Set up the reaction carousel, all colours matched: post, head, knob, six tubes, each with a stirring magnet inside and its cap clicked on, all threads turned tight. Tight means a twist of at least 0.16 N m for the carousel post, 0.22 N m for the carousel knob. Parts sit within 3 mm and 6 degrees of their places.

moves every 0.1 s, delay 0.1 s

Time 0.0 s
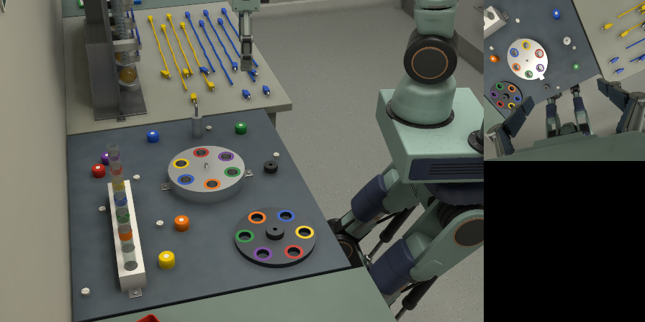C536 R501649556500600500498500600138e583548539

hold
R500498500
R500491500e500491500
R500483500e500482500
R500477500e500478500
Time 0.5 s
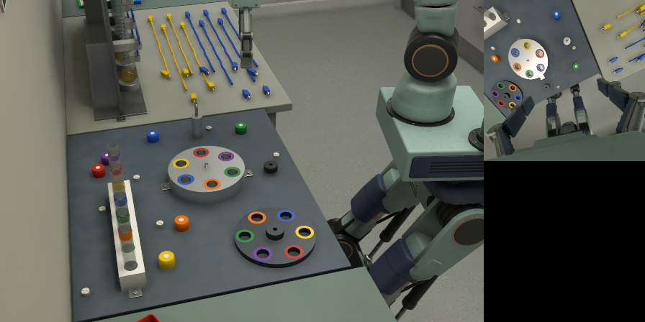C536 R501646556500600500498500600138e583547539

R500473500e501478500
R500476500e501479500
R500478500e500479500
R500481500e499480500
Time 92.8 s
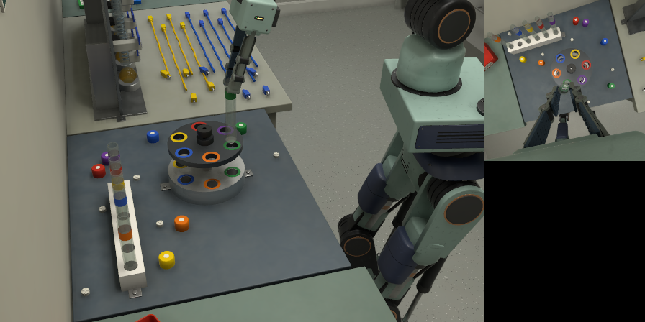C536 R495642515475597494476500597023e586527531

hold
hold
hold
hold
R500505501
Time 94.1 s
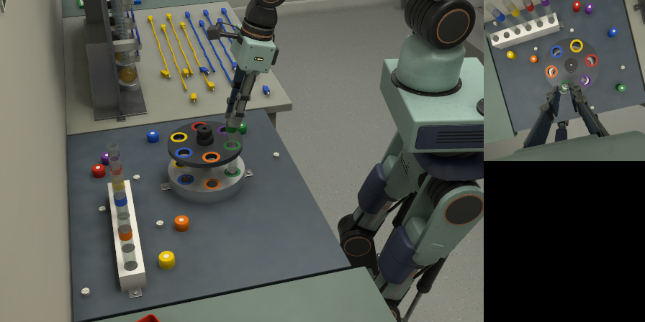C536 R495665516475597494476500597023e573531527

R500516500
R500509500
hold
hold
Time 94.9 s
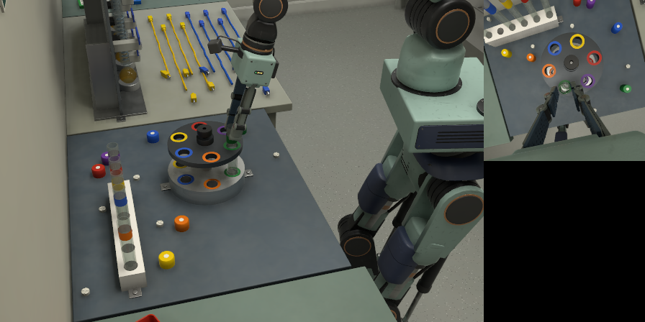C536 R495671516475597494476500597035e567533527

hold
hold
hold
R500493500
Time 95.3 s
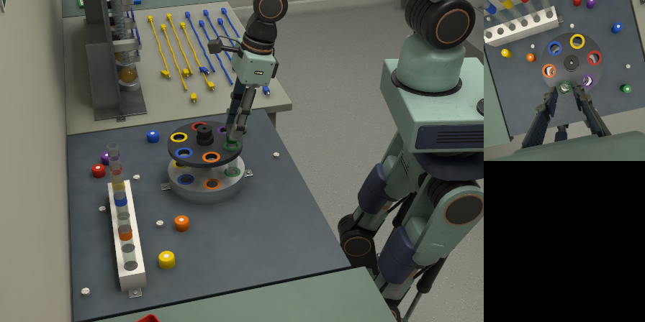C536 R495671516475597494476500597035e567533527

R499486500
R493481498
R484481496
R469486493501500499500
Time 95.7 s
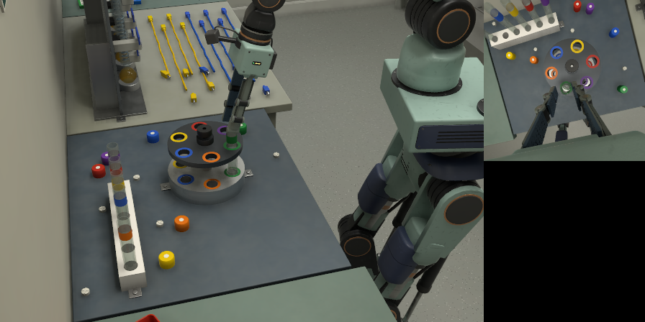C536 R493664515475596494476500597035e570532527

R456490489501500498500
R448494487500500497500
R446495487500500498500
R447497488500500499500
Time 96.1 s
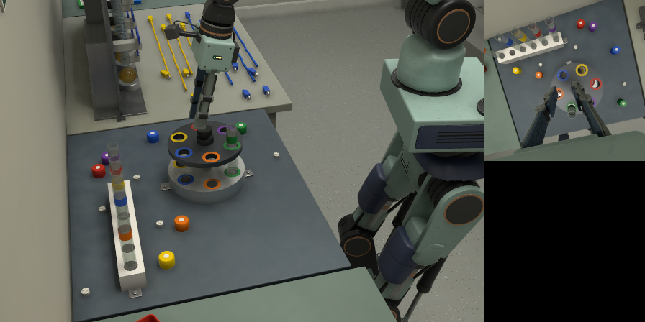C536 R473660511478597495476500597035e560536524

R447498487500500499500
R446499487500500499500
R446500487501500499500
R449501488501500499500
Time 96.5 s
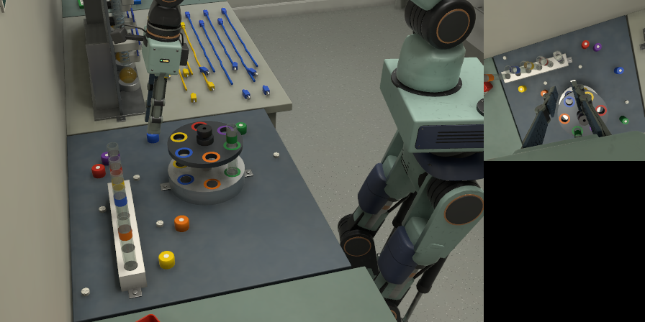C536 R450660505481598495476500597035e544548520

R455503489500500500500
R467505493
R483506497500500501500
R492503498
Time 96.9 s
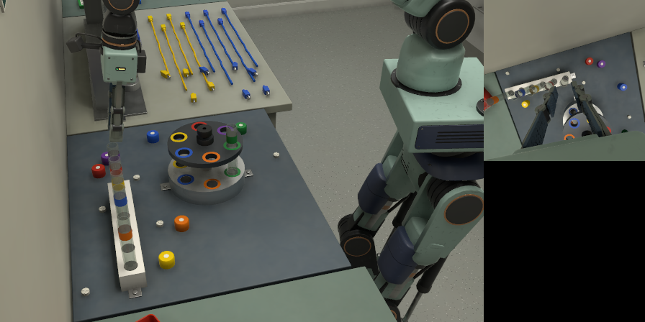C536 R434662502484599496476500597035e529563517

R496501499
hold
hold
hold
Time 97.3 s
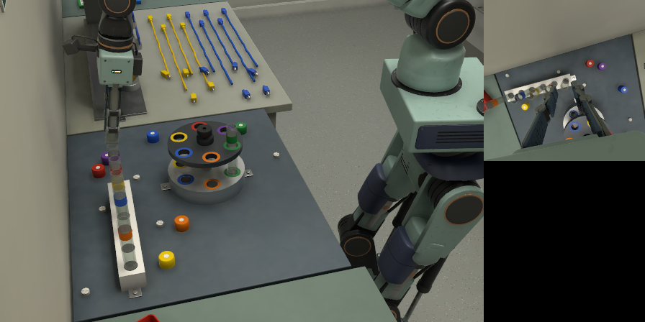C536 R433663501483598496476500597035e528566517

hold
hold
R500505500
R500511499
R500517499
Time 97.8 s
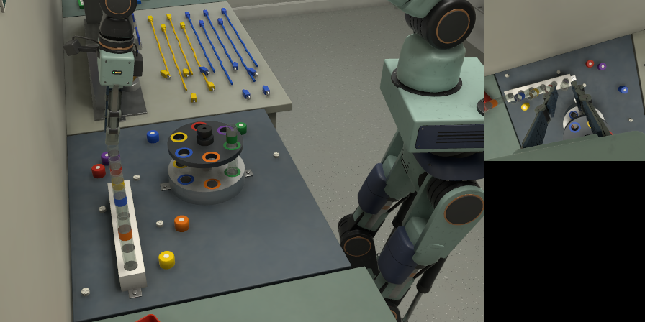C536 R433664501483598496476500597035e528566517

R500520500
R500518500
R500513500
R500506500
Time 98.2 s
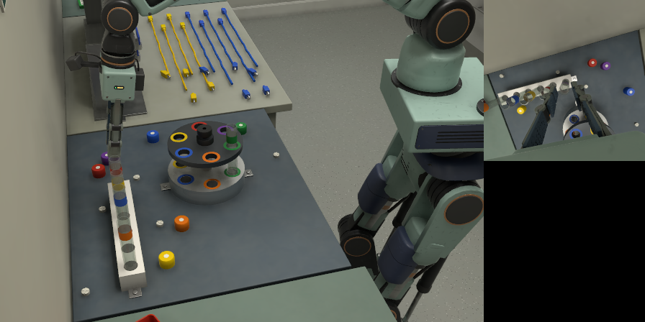C536 R433671501483598496476500597035e526569516

R500503500
hold
R500500500500500500465
hold
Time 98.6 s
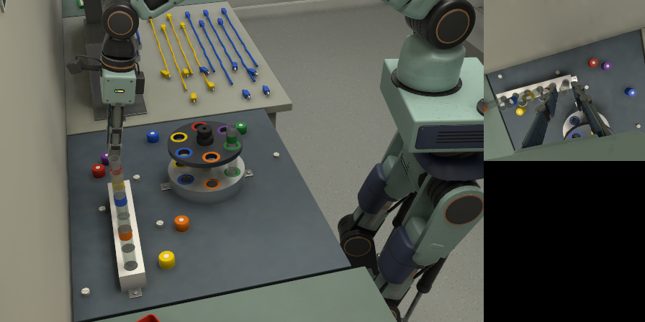C536 R433673501483598496476500597035e525569516

hold
hold
hold
hold
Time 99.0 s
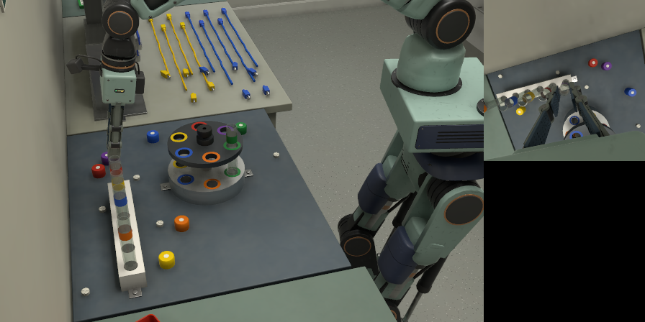C536 R433673501483598496476500597023e525569516

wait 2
R500494500
R500485500
R500473500
R502463501
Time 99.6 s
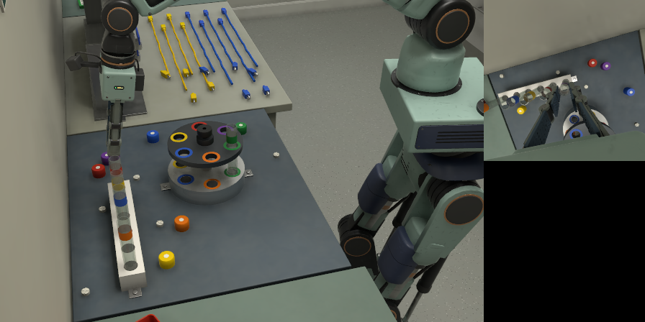C536 R433670501483598496476500597023e526568516

R511458506
R520456511e524469504
R529462515
R535468517500500499500
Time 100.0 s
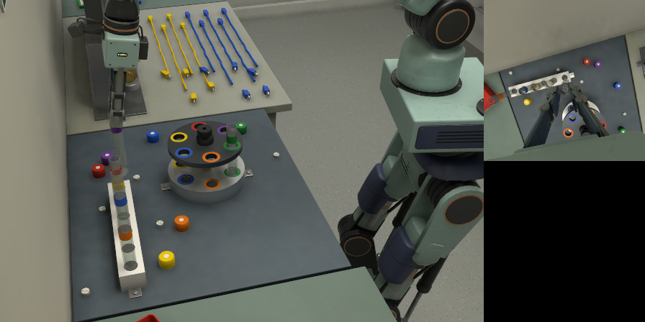C536 R437652504482598496476499597023e534558518

R540473520
R542477522
R543480522
R544482522
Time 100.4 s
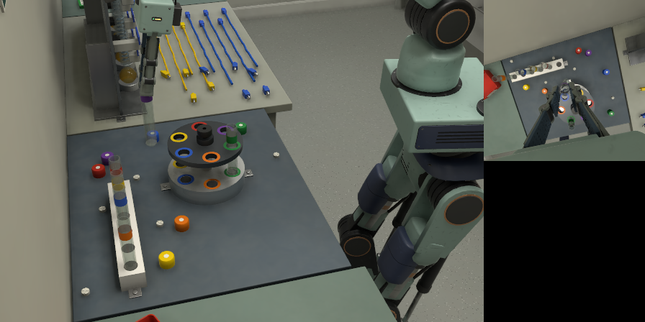C536 R454640512482598496476500597023e550543523

R544485523
R545488524
R546494524
R545501523
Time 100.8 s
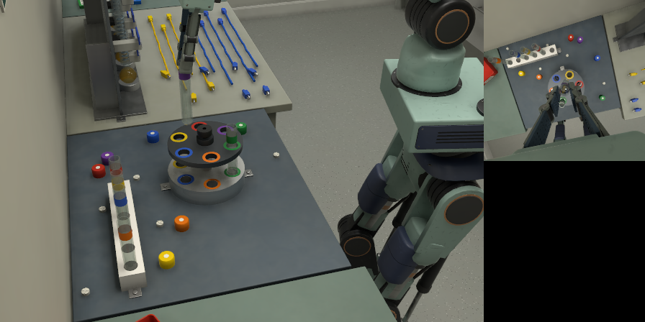C536 R473633521482598496476500597023e568532528

R537513519
R527524514
R514523508
R505516503
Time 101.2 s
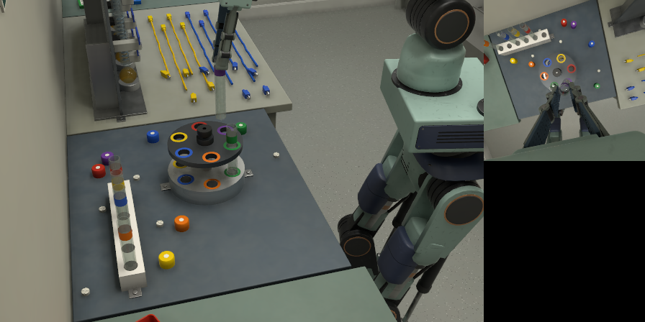C536 R489638530482598496476500597023e580529532

R501508500
R500504499
hold
R500500500
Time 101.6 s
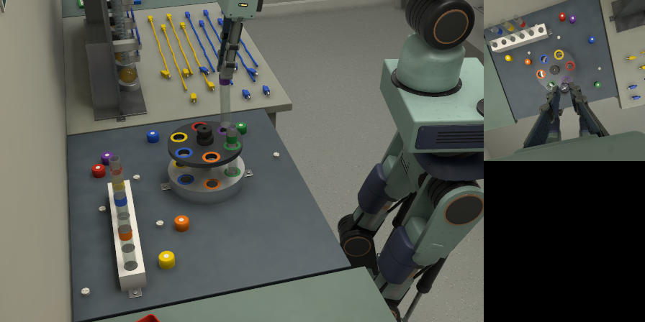C536 R491642530483598496477500597023e579529532

hold
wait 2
R499505501
R499512501
R499519501
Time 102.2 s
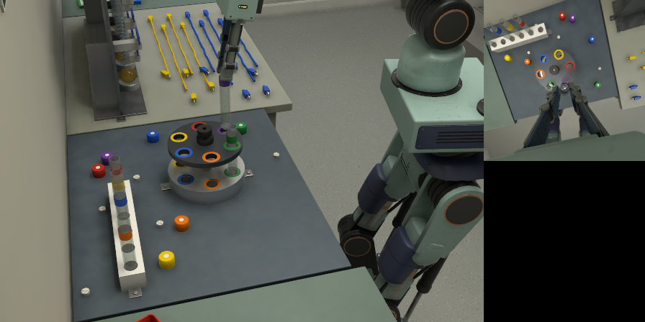C536 R490644531483598496476500597023e578529532

R499525500
R500533500
R500539500
R500536500
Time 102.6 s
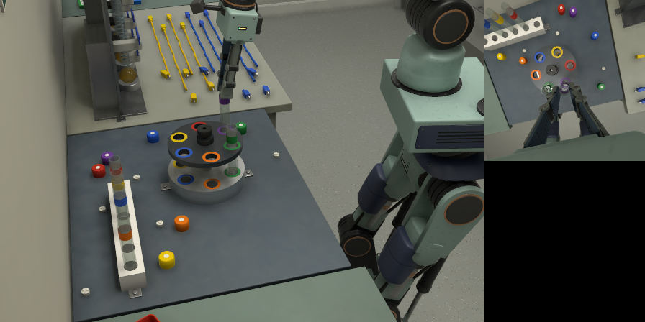C536 R490657531483598496476500597023e572531531

R500529500
R500522500
R500517500
R500510500
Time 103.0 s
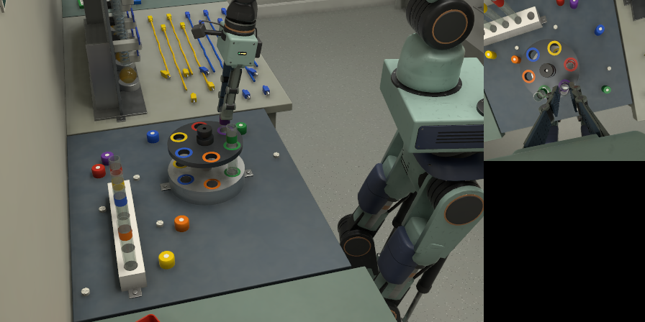C536 R490669531483598496476500597023e563534530

R500502500
hold
hold
R500501500500500500512
hold
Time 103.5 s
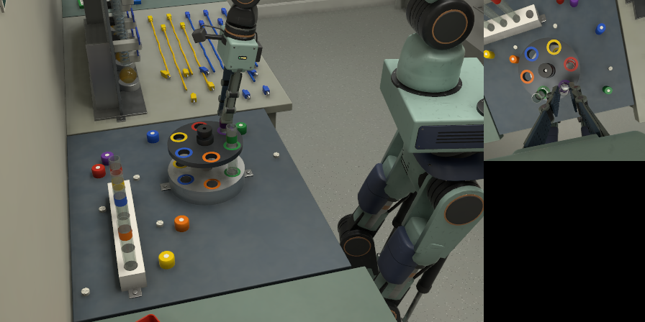C536 R490670531483598496476500597023e561535530

hold
hold
hold
hold
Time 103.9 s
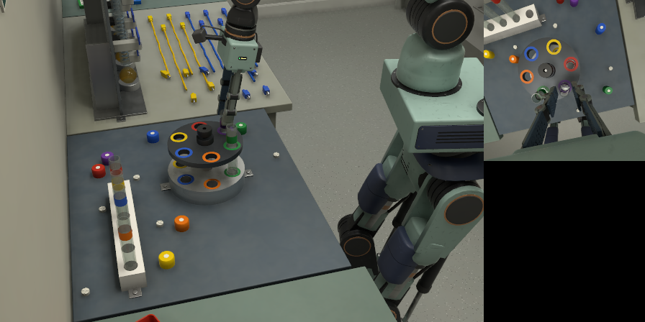C536 R490670531483598496476500597035e561535530

R500493500
R500486499
R497480493
R493479485
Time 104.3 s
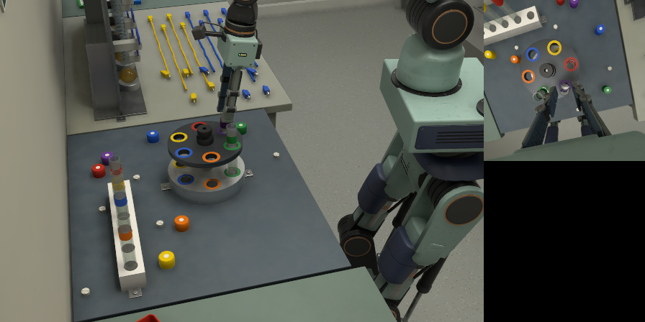C536 R490667530483598496476500597035e563534530

R486483471
R480488460500500501500
R477493453
R478495453499500502500
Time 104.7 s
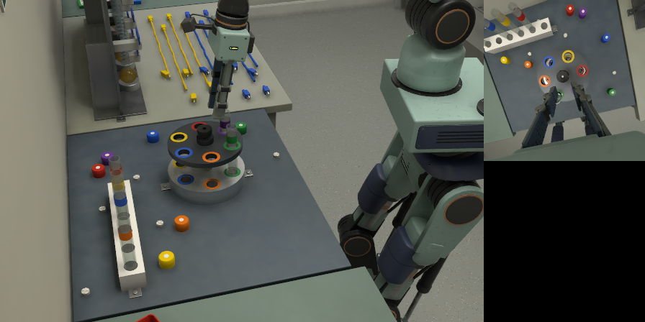C536 R484660519482598496476500597035e565534526

R477497452
R477498453
R476499452499500502500e485513475
R477500452
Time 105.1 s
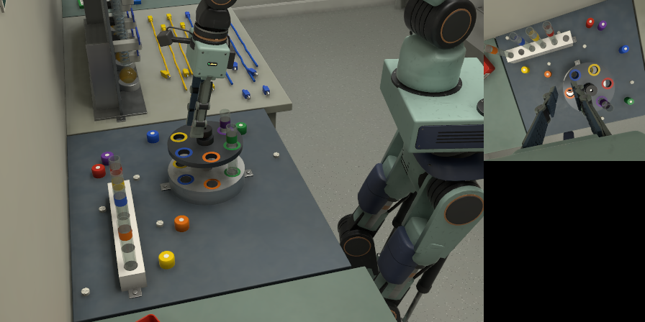C536 R474658498481598496476500597035e558538518

R478500453499500502500
R477501453499500502500
R477501452
R477501453499500502500
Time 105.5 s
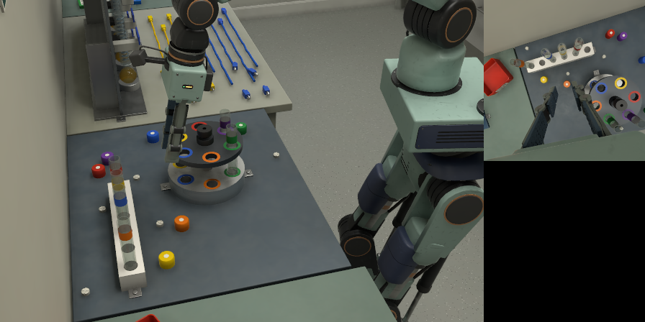C536 R464659477479598495477500597035e551546506

R477502453
R477503453499500502500
R478504455
R481505461499499502500
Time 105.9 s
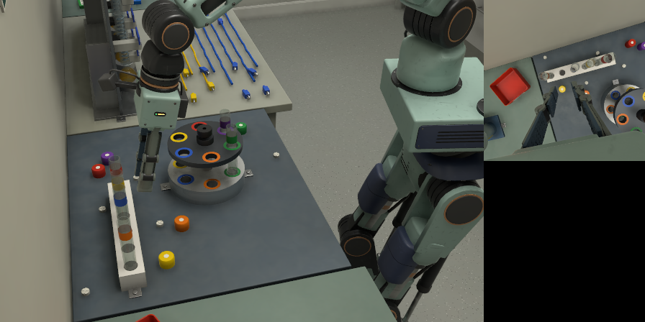C536 R454660456477597495477500597035e544558496

R486506473
R492506485
R496503494
R498501497
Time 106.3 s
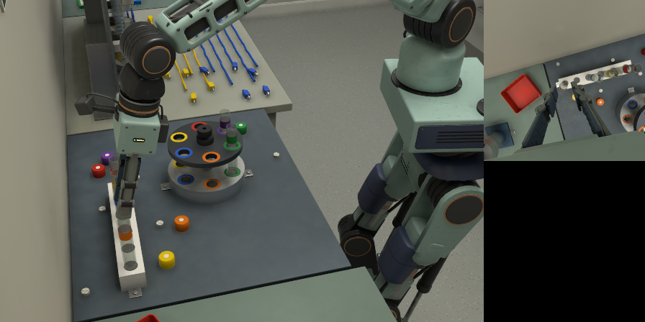C536 R448662444476597494476500597035e539568489

R500500499500500501500
hold
R500500500
hold
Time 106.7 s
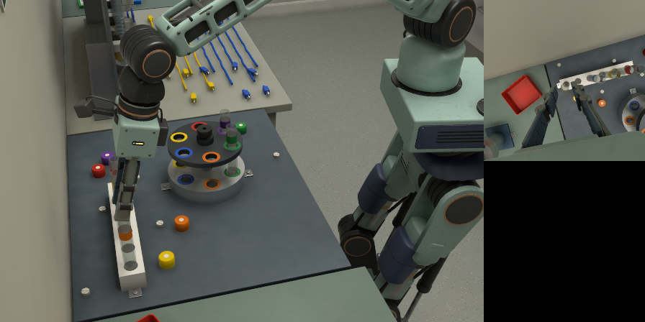C536 R447663443475597494476500597035e539568489

hold
hold
R501505500
R502510499
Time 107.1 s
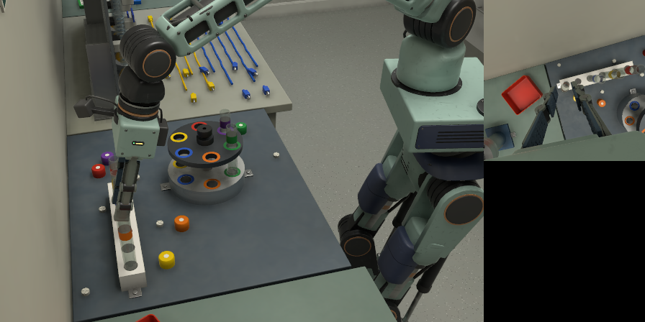C536 R447663443475597494476500597035e539569489

R502517498
R501521499
R500519500
R500512500
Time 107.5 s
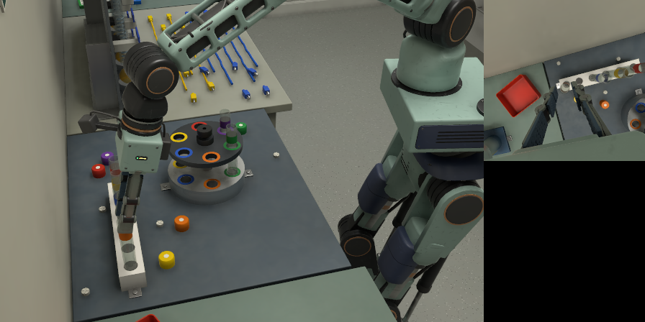C536 R448670443475597494476500597035e538571488

R500506500
hold
hold
R500499500500500500465
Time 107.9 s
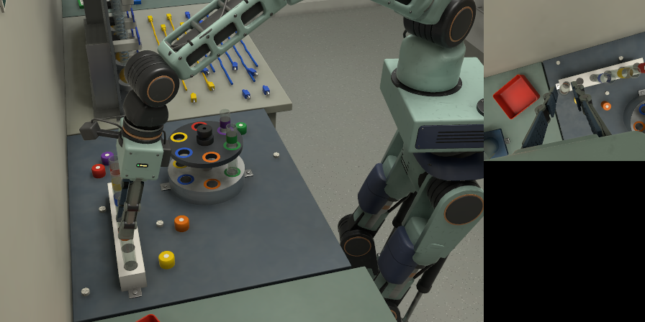C536 R448673443475597494476500597035e537572487

hold
R500500500
hold
hold
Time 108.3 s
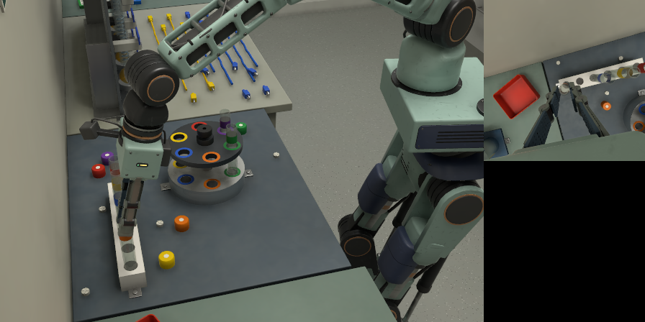C536 R448672443475597494476500597023e537572487

hold
hold
hold
R500493500
R500484501
